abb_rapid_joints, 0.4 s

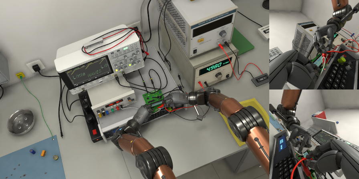R joints -13 74 -32 67 -66 -73 38, 659 23 132, 37 63 -68, 24 64 73, 0, tips 16 32 104, 21 44 106, 4 44 105, -9 36 47. L joints -4 77 -40 64 -60 -82 44, 669 89 113, 41 -63 -65, -35 55 -76, 0, tips 18 -37 67, 14 -40 105, 5 -37 62, -8 -34 55. Torso joints 125. Camera 62 224 1229, 56 -7 -83, -35 -93 -15
T_ROB_R: MoveAbsJ [-12.8,74.3,-32.0,66.7,-65.5,-73.1,38.3], vmax, fine, tool0;
T_ROB_R: g_MoveTo 0.0;
T_ROB_R: Set_thumb [16.0,32.0,104.5];
T_ROB_R: Set_index [21.1,43.7,105.6];
T_ROB_R: Set_middle [3.7,44.4,105.4];
T_ROB_R: Set_ring [-8.5,35.9,47.0];
T_ROB_L: MoveAbsJ [-4.5,76.9,-40.2,64.1,-59.9,-82.5,43.8], vmax, fine, tool0;
T_ROB_L: g_MoveTo 0.0;
T_ROB_L: Set_thumb [18.0,-37.1,67.3];
T_ROB_L: Set_index [14.4,-40.1,104.6];
T_ROB_L: Set_middle [5.1,-36.6,62.4];
T_ROB_L: Set_ring [-8.5,-33.7,55.3];
Set_torso [124.9];

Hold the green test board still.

T_ROB_R: MoveAbsJ [-12.8,74.4,-32.0,66.6,-65.5,-73.0,38.4], vmax, fine, tool0;
T_ROB_R: Set_thumb [14.4,50.3,97.1];
T_ROB_R: Set_index [16.8,33.8,101.4];
T_ROB_R: Set_middle [4.2,35.8,100.7];
T_ROB_R: Set_ring [-8.5,35.1,47.4];
T_ROB_L: MoveAbsJ [-4.1,77.6,-39.9,63.5,-59.8,-82.4,43.5], vmax, fine, tool0;
T_ROB_L: Set_thumb [18.0,-37.2,67.2];
T_ROB_L: Set_index [14.1,-39.7,104.6];
T_ROB_L: Set_middle [5.5,-36.1,62.6];
T_ROB_L: Set_ring [-8.5,-33.7,55.2];
